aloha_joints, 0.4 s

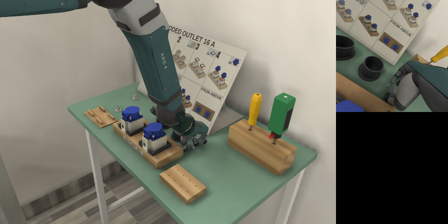R joints 73 82 80 -20 11, 256 -574 0, 12 1 -99, 13 -99 1, 2, tips 17 34 106, 18 60 108, 6 43 74. Torso joints 838. Base. Camera -371 -174 608, 75 -37 -54, -44 -90 1
[1.277, 1.437, 1.394, -0.356, 0.201, 0.02, 0.017, 0.034, 0.106, 0.018, 0.060, 0.108, 0.006, 0.043, 0.074, 0.838, 0.000, 0.000, 0.000]

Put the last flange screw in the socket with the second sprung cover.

[1.280, 1.442, 1.403, -0.377, 0.199, 0.00, 0.018, 0.038, 0.106, 0.019, 0.052, 0.108, 0.006, 0.043, 0.074, 0.838, 0.000, 0.000, 0.000]
